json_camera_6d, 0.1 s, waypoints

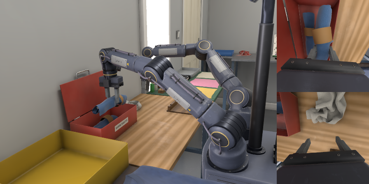R 42 -12 1535, -7 98 21, 27 -18 94, 88. L -125 41 1269, 7 96 26, 89 6 -46, 39. Camera 560, -4 -96 -28
{"right": {"position": [0.042, -0.012, 1.535], "rotation": [-0.959, -0.124, 0.253, 0.273, -0.181, 0.945], "gripper": 0.088}, "left": {"position": [-0.125, 0.041, 1.269], "rotation": [0.460, -0.265, 0.848, 0.885, 0.061, -0.461], "gripper": 0.039}}

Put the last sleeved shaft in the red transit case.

{"right": {"position": [0.035, -0.009, 1.537], "rotation": [-0.937, -0.115, 0.329, 0.347, -0.212, 0.914], "gripper": 0.088}, "left": {"position": [-0.125, 0.040, 1.269], "rotation": [0.460, -0.265, 0.848, 0.885, 0.057, -0.462], "gripper": 0.030}}
